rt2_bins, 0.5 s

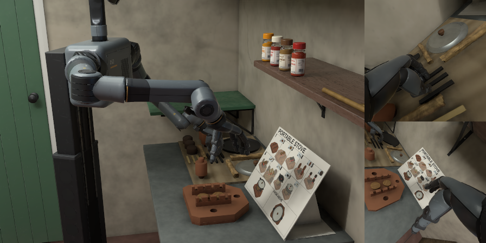R 631 -292 315, 0 0 -100, 58 81 0, 96, tips 17 -13 122, 29 106 123, 6 107 125, -18 107 121. L 439 360 50, 0 0 -100, -91 -41 0, 15, tips 17 -31 124, 25 -62 124, 6 -62 124, -13 -40 67. Base. Camera 888 -1569 845, -29 91 -31, 96 29 -3

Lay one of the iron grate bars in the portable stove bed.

0 128 128 128 128 128 128 0 128 128 128 128 128 128 128 128 128 128 128 128 129 127 125 128 130 130 215 128 128 128 128 128 128 128 128 128 128 128 128 128 128 128
